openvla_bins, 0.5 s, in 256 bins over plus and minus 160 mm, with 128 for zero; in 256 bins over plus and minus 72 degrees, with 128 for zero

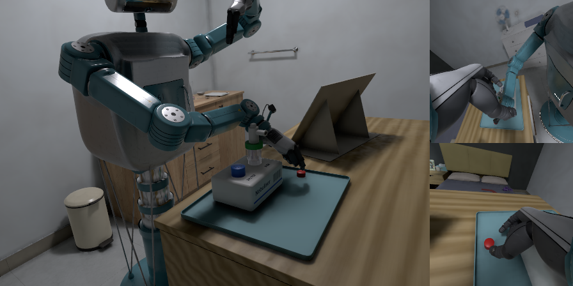R 252 64 879, 54 71 45, 38 27 -88, 24, tips 15 20 124, 15 74 125, 6 44 74. L 47 -333 908, -18 92 34, 15 -32 94, 41, tips 15 -8 125, 15 -86 126, 6 -43 74. Base. Camera 406, -8 -95 -31

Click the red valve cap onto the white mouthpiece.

139 144 138 128 128 128 66 128 128 128 128 128 128 128 128 128 128 128 128 128 128 128 111 128 128 128 128 128 128 128 128 128 128 128 128
